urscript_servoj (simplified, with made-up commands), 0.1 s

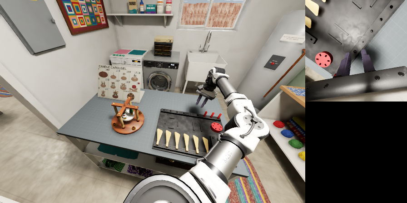R joints 48 93 -87 55 -78 103 -132, 830 -193 956, -17 15 -97, 63 78 1, 27. Torso joints 640. Base. Camera 252 18 1440, 73 16 -66, 21 -98 0
servoj([0.8293, 1.6316, -1.5196, 0.9637, -1.3690, 1.7990, -2.2979])
rq_move(192)
set_torso([0.640])
set_base([0.000, 0.000, 0.0000])

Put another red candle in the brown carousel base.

servoj([0.7818, 1.6162, -1.5408, 0.7201, -1.3747, 1.8380, -2.4130])
